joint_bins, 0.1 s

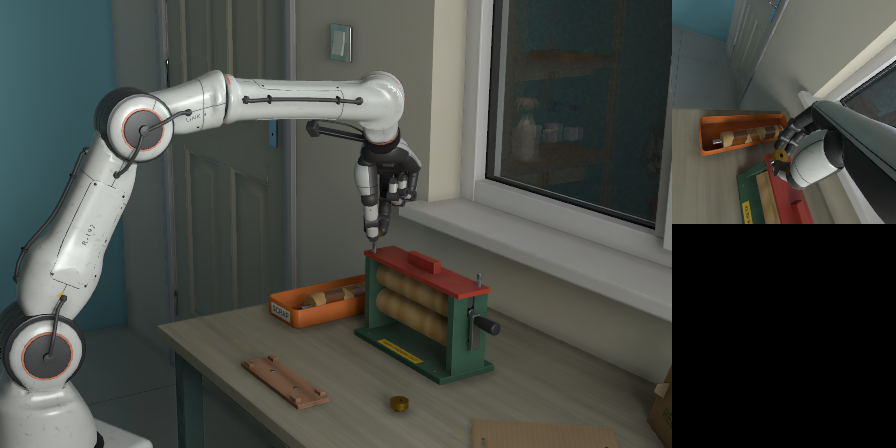R joints 28 20 74 10 77 -83, 678 -190 968, 0 0 -100, 91 42 0, 18, tips 21 48 176, 34 87 178, 9 88 178, -14 61 79, -31 59 72. Torso joints 312. Base. Camera -837 -1188 1485, 78 56 -27, 58 -81 1

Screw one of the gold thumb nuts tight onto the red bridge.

128 128 130 129 126 128 6 128 128 128 128 128 128 128 128 128 128 128 128 128 128 128 128 128 128 128
